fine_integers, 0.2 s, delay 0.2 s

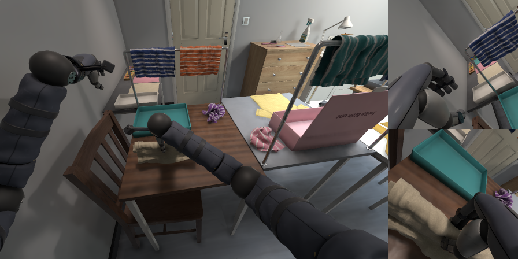R 615 45 883, 0 0 -100, 100 -4 0, 12, tips 16 20 125, 20 48 125, 4 46 125, -12 47 121, -28 49 109. L 711 235 1151, 57 4 -82, -81 -7 -58, 39, tips 15 -20 124, 21 -74 125, 4 -74 125, -13 -75 122, -28 -76 110. Base. Head -9 40. Camera 134 -13 1358, 76 -12 -64, -16 -99 0
61508,4464,88345,22587,21806,52,1236,1569,1989,12463,2025,4806,12469,373,4645,12506,-1247,4742,12078,-2800,4918,10949,71076,23541,115109,-19391,17836,-5686,3940,1457,-1977,12404,2119,-7417,12512,391,-7417,12520,-1273,-7474,12161,-2760,-7623,10951,0,0,0,-1573,6904

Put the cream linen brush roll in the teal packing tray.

63979,3572,91601,22325,22079,25,0,1630,3318,12248,1979,4079,12165,420,4321,12333,-1239,4700,12053,-2788,4910,10947,71081,23530,115098,-19390,17835,-5685,3938,1483,-2034,12408,2113,-7350,12508,396,-7365,12514,-1267,-7428,12158,-2750,-7606,10950,0,0,0,-1573,6903
